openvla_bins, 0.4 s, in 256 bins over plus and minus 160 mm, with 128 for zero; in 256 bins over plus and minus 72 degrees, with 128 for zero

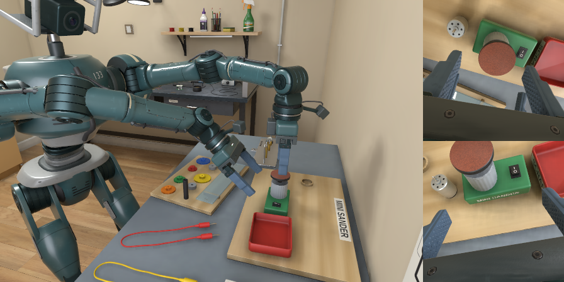R 111 101 743, 69 72 7, -30 37 -88, 110. L 181 54 719, 1 92 39, -19 38 -91, 74. Base. Camera 469, -1 -92 -39

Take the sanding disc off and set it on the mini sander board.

135 135 128 128 128 128 255 128 128 128 128 128 128 172 128 128 128
